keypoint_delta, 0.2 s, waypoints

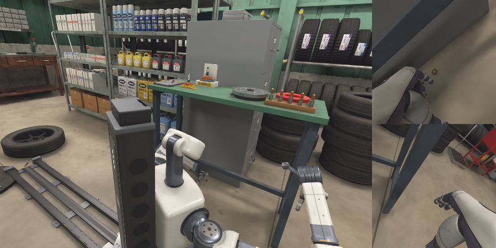R 558 605 633, 0 100 0, 87 0 50, 96, tips 15 -12 123, 21 106 124, 4 106 125, -13 107 122, -28 104 102. L 185 1070 1322, 0 100 -1, -55 -1 -84, 58, tips 15 3 125, 15 -97 126, 6 -44 75, -10 -40 66, -21 -39 60. Base. Camera 1129, 2 38 93, 100 -5 0

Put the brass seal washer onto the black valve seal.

R500500500 L513512524503500505497500498t500500500i500500500m501500500r500501499l500500500 B500500500
